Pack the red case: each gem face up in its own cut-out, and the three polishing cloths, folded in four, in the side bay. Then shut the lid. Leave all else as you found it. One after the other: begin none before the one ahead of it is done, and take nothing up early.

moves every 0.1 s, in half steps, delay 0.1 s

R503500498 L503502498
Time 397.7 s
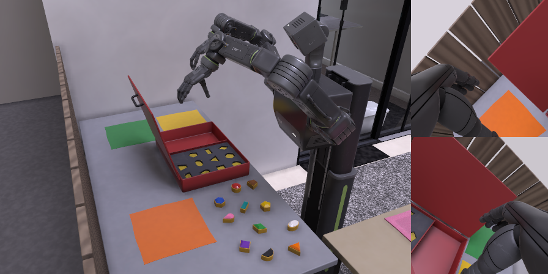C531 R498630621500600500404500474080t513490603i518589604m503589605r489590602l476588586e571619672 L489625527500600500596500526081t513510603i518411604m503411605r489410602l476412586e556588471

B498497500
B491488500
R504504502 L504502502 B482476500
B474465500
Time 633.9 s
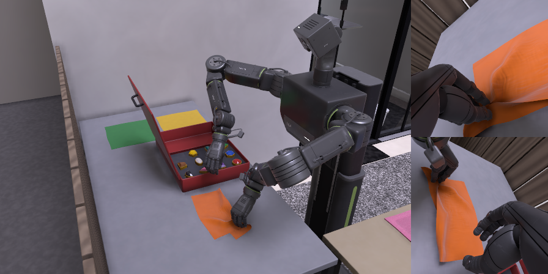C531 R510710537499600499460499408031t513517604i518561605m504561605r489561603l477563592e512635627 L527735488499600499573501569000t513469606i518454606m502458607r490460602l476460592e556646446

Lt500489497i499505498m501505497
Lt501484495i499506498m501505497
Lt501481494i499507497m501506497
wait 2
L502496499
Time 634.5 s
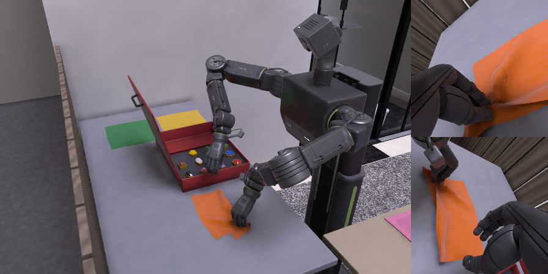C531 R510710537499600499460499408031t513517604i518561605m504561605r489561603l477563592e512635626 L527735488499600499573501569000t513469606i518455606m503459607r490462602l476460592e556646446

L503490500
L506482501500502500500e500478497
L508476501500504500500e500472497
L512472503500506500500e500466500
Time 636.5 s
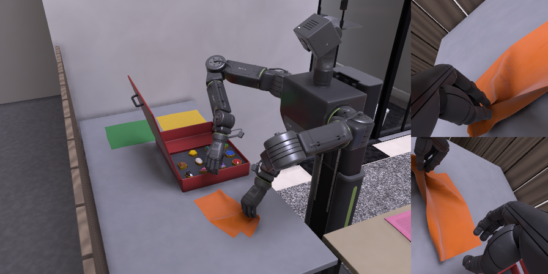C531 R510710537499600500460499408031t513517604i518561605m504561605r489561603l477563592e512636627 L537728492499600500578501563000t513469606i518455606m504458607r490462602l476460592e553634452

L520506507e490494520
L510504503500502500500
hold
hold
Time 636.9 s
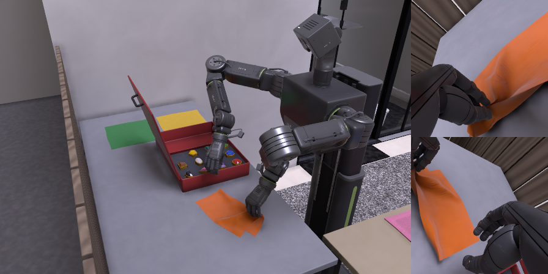C531 R510710537499600500460499408031t513517604i518561605m504561605r489561603l477563592e512636627 L541729494499600500579501561000t513469606i518455606m504458607r490462602l476460592e550633456

hold
L502512499500508500500
L503524498500516500500e504520489
L506534495500522500500e507530485
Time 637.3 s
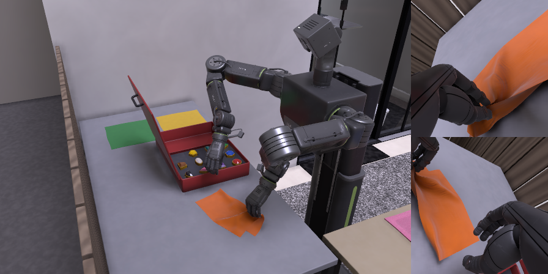C531 R510710537499600499460499408031t513517604i518561605m504561605r489561603l477563592e512636627 L541730494499600500581501558000t513469606i518455606m504458607r490462602l476460592e550634456

L506536495500524500500t501483494i499508497e509532478
L506528495500518500500t500491497i499502499m500500498r499494501l498495501e509524481
Lt500505499i499490500m499488499r499486501l498486501
Lt500515499i499484500m500483499r499479501l500477500
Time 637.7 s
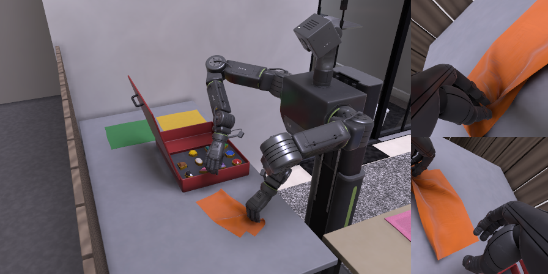C531 R510710537499600499460499408031t513517604i518561605m504561605r489561603l477563592e513636627 L541734493499600500586501550000t513468605i518454606m503456607r489458603l475457593e551638454

Lt500518499i500483499m500481499r500482499l501483499
L503502500t500512499i500490499m500489499r501490499l502491499
Lt500505500r501494499l502495499
Lm500499500
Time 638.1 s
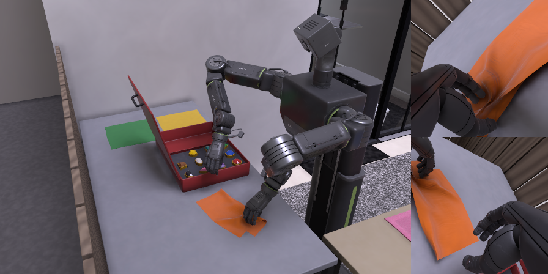C531 R510710537499600499460499408031t513517604i518561605m504561605r489561603l477563592e513636627 L541734493499600500587501549034t513484604i517437605m503437605r489438602l476437592e552639453

hold
hold
L502498499500502500500
L500484497500510500500e513488483
L496468495500520500500e526476464
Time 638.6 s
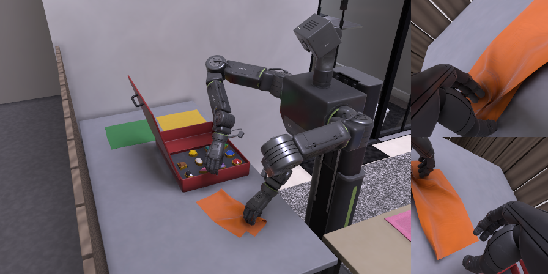C531 R510710537499600499460499408031t513517604i518561605m504561605r489561603l477563592e513636627 L542734493499600500588501548035t513485605i517437605m503437605r489436602l477434592e552638453

L488454487500530500500
L479444478500538500500e553438436
L472442466500544500500e572436422
L470444455500546500500t500498500i500502500m500502500r500502500l500502500e591446411
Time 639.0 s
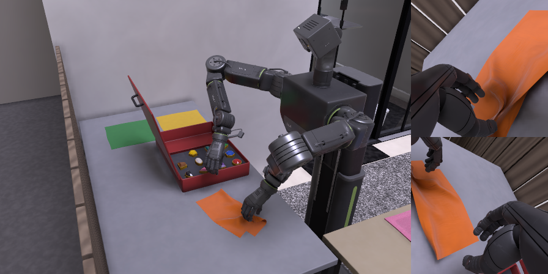C531 R510710537499600499460499408031t513517604i518561605m504561605r489561603l477563592e513636627 L539726490500600500595500532035t513485605i517437605m503437605r489436602l477434592e559631444

L474452445501546502500t500494499m500501500e606456405
L481458437501546502500t500497500m500502500r500502500l500502500e620472404
L490466433501546502500t500498500m500501500r500503500l500503500e633488404
L499472431501546502500t500495499i500503500m500502500r500503500e639504415
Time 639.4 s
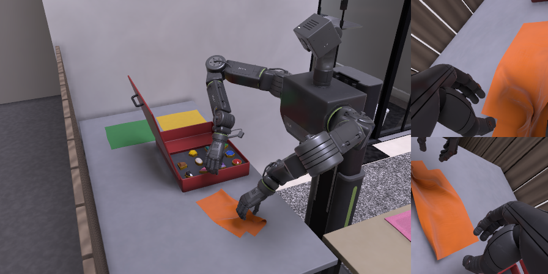C531 R510710537499600499460499408031t513517604i518561605m504561605r489561603l477563592e512635627 L535719482500600500600500508030t513481605i517439605m503439605r489439602l477437592e575625430

L507480435501546502500t500499500i501500500m500501500e637514426
L512486439500546500500t500496499i500502500m500502500e629520440
L515490447500546500500t500502500e617524453
L517492453500546500500t500498500e606524465
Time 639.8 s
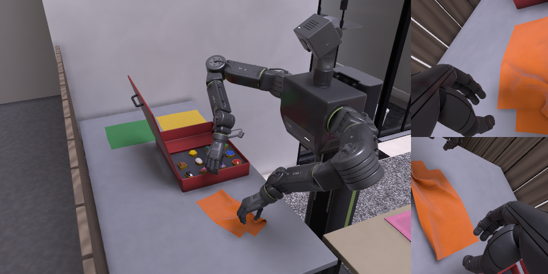C531 R510710537499600499460499408031t513517604i518561605m504561605r489561603l477563592e513635627 L536716472500600500599500484024t513478604i518441605m503441605r489441602l477439592e595628419

L520494456501546502500t500502501e595522474
L520498460501546502500e583522481
L521500465500546503500e568518487
L519500469500548503500t500501500e551512492
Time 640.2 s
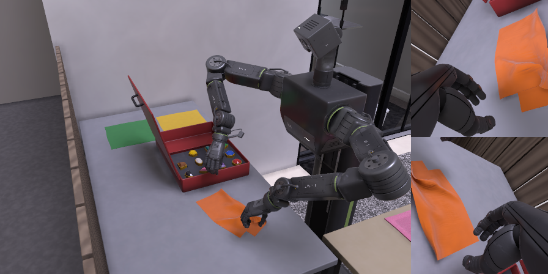C531 R510710537499600499460499408031t513517604i518561605m504561605r489561603l477563592e513636627 L539716465500600501592500461026t513480605i517441605m503441605r489441602l477439592e609631416

L517500473500548503500e536506496
L515500477501544502500e528504497
L511500484501532502500e514502499
L507500492500520500500e507502500
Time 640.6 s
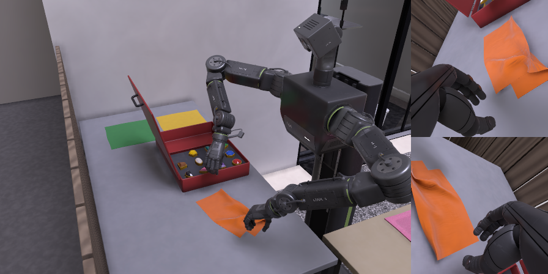C531 R510710536499600500460499408031t513517604i518561605m504561605r489561603l477563592e512635626 L541716461499600501581501441026t513480605i517441605m503441605r489441602l477439592e614632415

hold
hold
hold
hold
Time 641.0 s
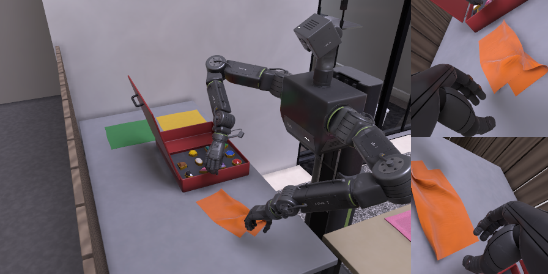C531 R510710537499600500460499408031t513517604i518561605m504561605r489561603l477563592e512635626 L542715461499600501578501438026t513480605i517441605m503441605r489441602l477439592e614633415

R507506480t500502500i500498500m500498500r500498500l500498500 L504504489e518510497
R512510456500498500500t500504500i500499500m500499500 L508504477e532524496
R521514430500488500500t500501500m500499500 L512504466e545534497
R524518415500476500500t500503500i500499500 L516502461e550534498
R526518414500464500500t500507499i500496500m500498500 L516502461e549530499
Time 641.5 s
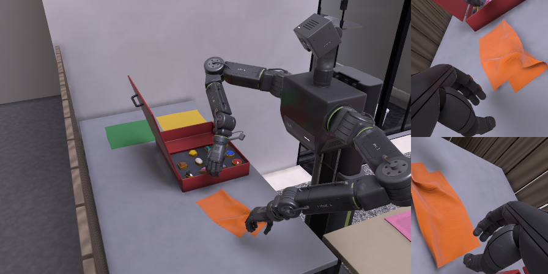C531 R511711530500600500462500407027t513520604i518560605m504560605r489559602l477561592e508636617 L543716458500600501578501438026t513480605i517441605m503441605r489441602l477439592e619637415

R525518422498458501500t500501500i500500501m499500500 L516500461e547528500
R523516431497452500500t500498500i500501500m499500500 L516500461e544524502
R521516437497450500500i500501500 L514500462e538520502
R517514443499450498500e490464413 L511500472
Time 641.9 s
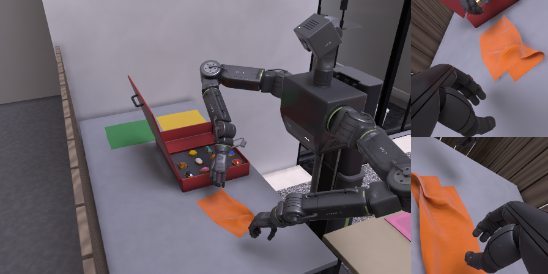C531 R515714518500600500484500401025t513521604i518559605m503559605r489559602l477561592e504634604 L545716451499600501578501438026t513480605i517441605m503441605r489441602l477439592e626641415

R517514445500450500500m501500500e495462412 L508500484
R514514448500452500500e500462408
R514514448498452501500e504468410
R512514449498452501500
